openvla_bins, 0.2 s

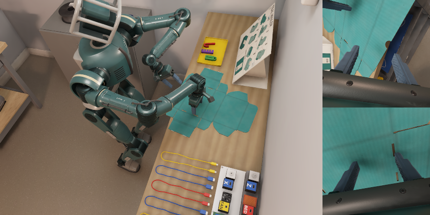R 193 -5 1420, 10 57 81, -48 74 -47, 72. L 77 -133 1484, 68 56 47, -67 23 71, 67. Base. Camera 1198, -9 -58 -81

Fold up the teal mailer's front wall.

129 135 137 128 128 128 167 129 130 131 128 128 128 106 128 128 128
